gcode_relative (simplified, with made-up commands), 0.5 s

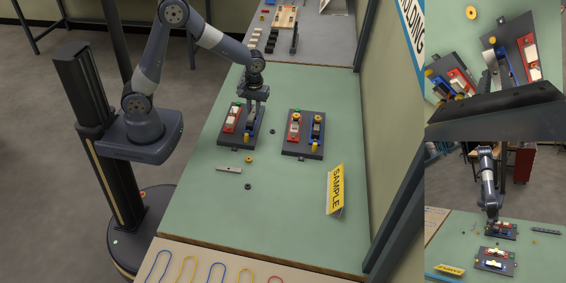R 473 157 981, 1 -1 -100, -99 13 -1, 22. Base. Camera 657 -912 1816, -24 70 -67, 96 27 -6

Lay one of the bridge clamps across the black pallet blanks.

G91 G1 X-4.1 Y55.7 Z-19.0 A-0.3 B-0.2 C7.0 S12.2
